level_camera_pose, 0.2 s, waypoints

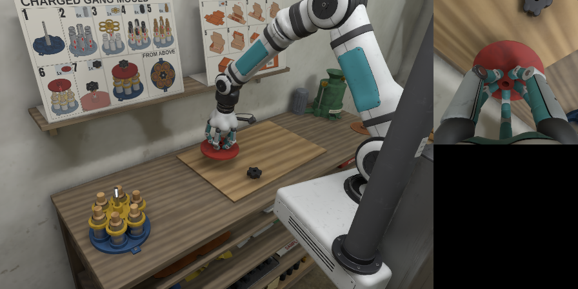R 55 606 1014, -4 99 15, -84 5 -54, 25, tips 0 -21 146, 19 -6 146, 12 17 146, -11 16 146, -19 -6 146. Base. Camera 723, 4 52 86, 100 -7 0
R514652504496599515416505446025t500500500i500500500m500500500r500500500l500500500 B500500500

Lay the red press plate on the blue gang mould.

R504647491496599514416505446010t500515492i478506486m488480487r512482487l520508487
